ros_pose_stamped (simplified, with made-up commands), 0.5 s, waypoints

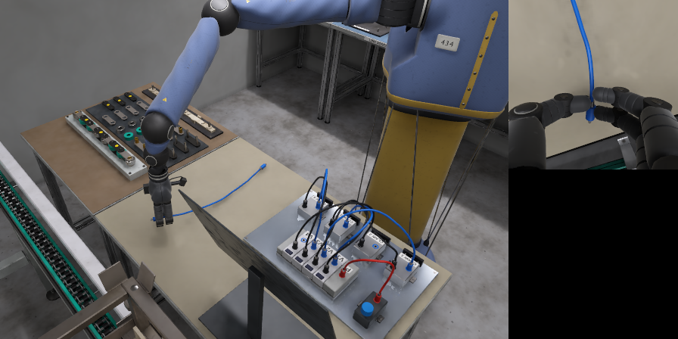R 709 -822 54, 6 -3 -100, 81 58 3, 2, tips 0 -15 158, 15 8 159, -15 12 160. Base. Camera 1529 -246 1087, -73 -23 -65, -31 95 2
pose: {position: {x: 0.7090, y: -0.8216, z: 0.0536}, orientation: {x: 0.457, y: 0.889, z: 0.002, w: 0.032}}
gripper: {position: 0.0024}
thumb: {thumb_x: 0.0000, thumb_y: -0.0149, thumb_z: 0.1583}
index: {index_x: 0.0152, index_y: 0.0080, index_z: 0.1590}
middle: {middle_x: -0.0152, middle_y: 0.0119, middle_z: 0.1600}
base: {forward: 0.0000, left: 0.0000, turn_left: 0.000}

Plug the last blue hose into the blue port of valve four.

pose: {position: {x: 0.7306, y: -0.7573, z: 0.1284}, orientation: {x: 0.572, y: 0.814, z: 0.093, w: -0.023}}
gripper: {position: 0.0000}
thumb: {thumb_x: 0.0000, thumb_y: -0.0087, thumb_z: 0.1553}
index: {index_x: 0.0152, index_y: 0.0033, index_z: 0.1571}
middle: {middle_x: -0.0152, middle_y: 0.0050, middle_z: 0.1572}
